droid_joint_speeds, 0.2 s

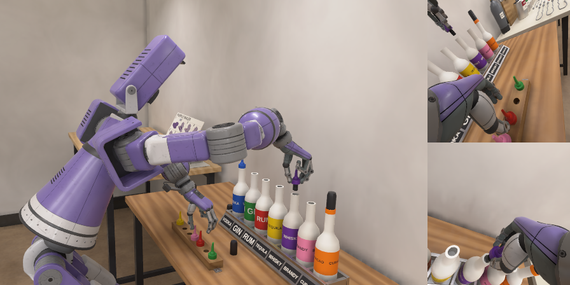R joints 143 60 -106 102 -110 73 -118, 586 -299 307, 0 0 -100, 96 -30 0, 21, tips 15 26 124, 23 63 126, 6 63 125, -10 43 56. L joints 90 19 -94 129 26 -81 65, 332 -98 96, 0 0 -100, -72 70 0, 48, tips 15 -15 125, 24 -79 126, 6 -78 126, -10 -40 66. Torso joints 382. Base. Camera -205 -1298 703, 43 88 -22, 90 -43 2

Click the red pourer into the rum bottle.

[-0.14, 0.01, -0.04, 0.03, -0.13, -0.12, 0.10, 0.94, 0.000, 0.000, 0.000, 0.000, 0.000, 0.000, 0.000, 0.000, 0.000, 0.000, 0.000, 0.000, -0.21, 0.06, -0.16, -0.19, -0.30, 0.23, -0.04, 0.58, 0.000, -0.011, 0.000, 0.000, 0.018, 0.000, 0.000, 0.022, 0.000, 0.000, 0.000, 0.000, 0.000, 0.000, 0.000, 0.00]
